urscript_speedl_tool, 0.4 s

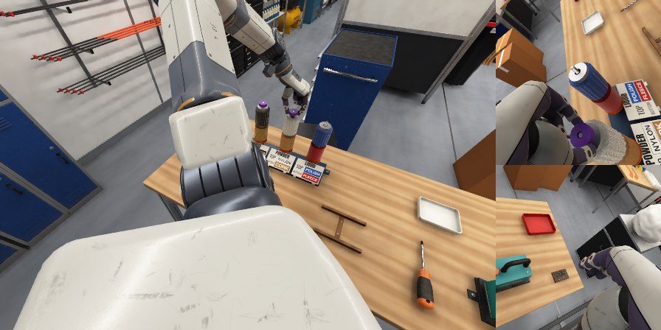R 576 193 -100, 0 100 0, 98 0 19, 96, tips 15 -12 123, 21 106 124, 4 106 125, -13 107 122, -28 104 102. L 163 412 608, 0 100 1, -96 0 28, 12, tips 17 -28 124, 15 -66 125, 6 -44 68, -9 -40 61, -21 -40 55. Base. Head 79 49. Camera 648, 0 76 65, 100 0 0

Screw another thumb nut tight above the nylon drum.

speedl(in_tool([0.000, 0.000, 0.000, 0.00, 0.00, 0.00]), a=5) # right
rq_move(0) # right
set_thumb([0.000, 0.000, 0.000]) # right
set_index([0.000, 0.000, 0.000]) # right
set_middle([0.000, 0.000, 0.000]) # right
set_ring([0.000, 0.000, 0.000]) # right
set_little([0.000, 0.000, 0.000]) # right
speedl(in_tool([0.001, -0.001, 0.001, 0.00, -0.01, 1.84]), a=5) # left
rq_move(255) # left
set_thumb([-0.007, 0.035, 0.015]) # left
set_index([-0.006, -0.033, 0.015]) # left
set_middle([0.000, 0.000, -0.012]) # left
set_ring([-0.001, -0.001, -0.006]) # left
set_little([-0.002, 0.000, -0.006]) # left
set_base([0.000, 0.000, 0.000])
set_head([0.00, 0.00])
